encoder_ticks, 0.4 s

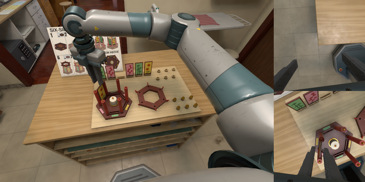R joints 91 8 -83 94 -88 97 -56, 559 64 169, 0 0 -100, -62 -79 0, 24. L joints -9 113 14 127 110 -80 40, 409 443 229, 0 0 -100, 0 -100 0, 128. Torso joints 657. Base. Head -14 50. Camera 129 -16 577, 62 -16 -77, -25 -97 0
3088,2144,1104,3121,1042,3150,1413,24,1940,3331,2211,3493,3304,1141,2503,128,657,0,0,2048,1885,2621

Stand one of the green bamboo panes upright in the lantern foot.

3105,2121,1104,2985,1044,3160,1517,24,1940,3331,2211,3493,3304,1141,2503,128,657,0,0,2048,1886,2621
